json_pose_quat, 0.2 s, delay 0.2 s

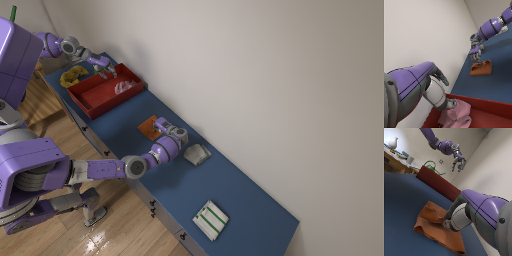R 582 -166 34, 2 47 -88, 4 88 47, 0, tips 14 37 124, 18 52 126, 6 45 63, -10 43 56. L 550 172 203, 20 -24 -95, -61 73 -32, 25, tips 15 -19 124, 15 -75 125, 6 -43 74, -10 -40 66. Base. Camera 180 -614 1000, 49 26 -83, 67 -73 16
{"right": {"position": [0.582, -0.166, 0.034], "rotation": [0.004, 0.019, 0.969, 0.245], "gripper": 0.000, "thumb": [0.014, 0.037, 0.124], "index": [0.018, 0.052, 0.126], "middle": [0.006, 0.045, 0.063], "ring": [-0.010, 0.043, 0.056]}, "left": {"position": [0.550, 0.172, 0.203], "rotation": [0.053, -0.336, 0.928, -0.150], "gripper": 0.025, "thumb": [0.015, -0.019, 0.124], "index": [0.015, -0.075, 0.125], "middle": [0.006, -0.043, 0.074], "ring": [-0.010, -0.040, 0.066]}, "base": [0.000, 0.000, 0.000]}

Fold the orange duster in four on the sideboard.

{"right": {"position": [0.582, -0.168, 0.027], "rotation": [0.004, 0.020, 0.970, 0.240], "thumb": [0.016, 0.053, 0.118], "index": [0.020, 0.035, 0.118]}, "left": {"index": [0.015, -0.074, 0.125], "middle": [0.006, -0.044, 0.075]}}
